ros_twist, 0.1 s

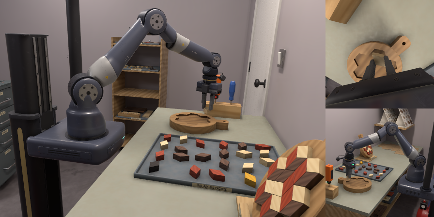R 510 347 94, 0 1 -100, 88 -48 -1, 28. Base. Camera 513 -855 404, -17 95 -27, 98 19 4

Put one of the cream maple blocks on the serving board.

twist: {linear: {x: 0.008, y: -0.003, z: -0.044}, angular: {x: 0.00, y: 0.00, z: 0.00}}
gripper: {position: 0.000}
cmd_vel: {linear: {x: 0.000, y: 0.000}, angular: {z: 0.00}}
